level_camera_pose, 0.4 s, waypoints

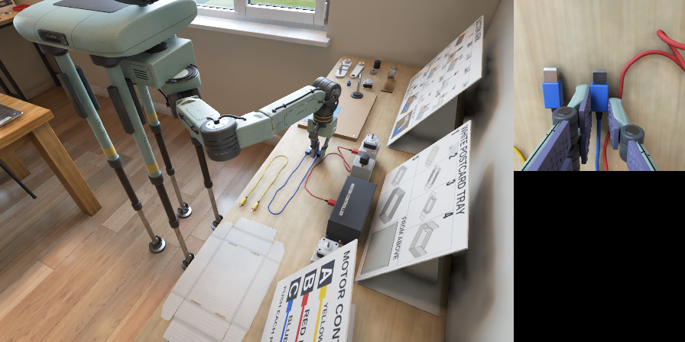R 185 721 831, 1 100 2, 85 0 -52, 15. Base. Camera 750, -4 69 72, 100 5 0
R546680458501600502585500448015 B500500500

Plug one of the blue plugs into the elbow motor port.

R541667446501600501570500429000
